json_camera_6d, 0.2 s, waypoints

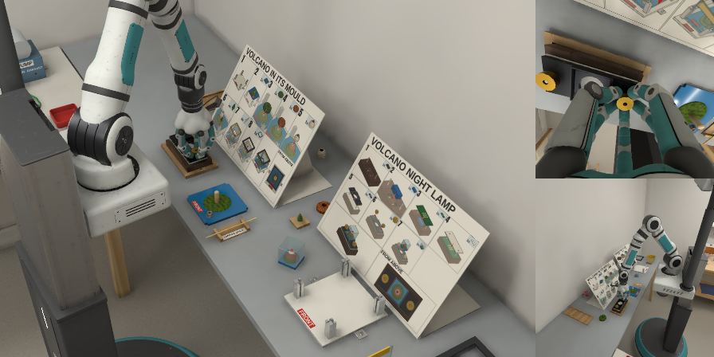R -207 -80 2085, 0 77 64, -11 63 -77, 23, tips 0 -20 146, 19 -6 147, 11 17 147, -11 14 147, -18 -6 148. Base. Camera 2196, 0 -77 -64
{"arm": {"position": [-0.207, -0.080, 2.085], "rotation": [0.994, 0.072, -0.080, -0.107, 0.634, -0.765], "gripper": 0.023, "thumb": [0.000, -0.020, 0.146], "index": [0.019, -0.006, 0.147], "middle": [0.011, 0.017, 0.147], "ring": [-0.011, 0.014, 0.147], "little": [-0.018, -0.006, 0.148]}, "base": [0.000, 0.000, 0.000]}

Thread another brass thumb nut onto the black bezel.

{"arm": {"position": [-0.207, -0.081, 2.085], "rotation": [0.967, -0.160, 0.200, 0.256, 0.617, -0.744], "gripper": 0.025, "thumb": [0.000, -0.021, 0.145], "index": [0.020, -0.007, 0.146], "middle": [0.013, 0.018, 0.146], "ring": [-0.012, 0.015, 0.146], "little": [-0.019, -0.006, 0.147]}, "base": [0.000, 0.000, 0.000]}
